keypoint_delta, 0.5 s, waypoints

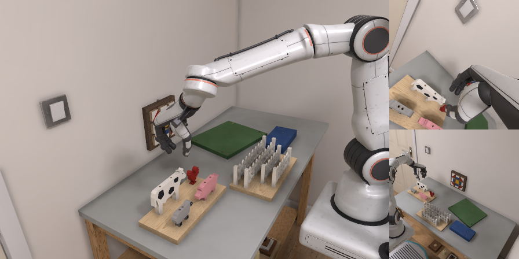R -73 456 851, 15 96 21, -82 0 57, 41, tips 21 36 176, 33 98 179, 9 98 178, -14 57 94, -30 56 85. Base. Camera 1453, -2 41 91, 100 4 0

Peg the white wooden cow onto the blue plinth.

R457565460531480542522480545t500500500i500499499m500499500r500500500l500500500 B500500500
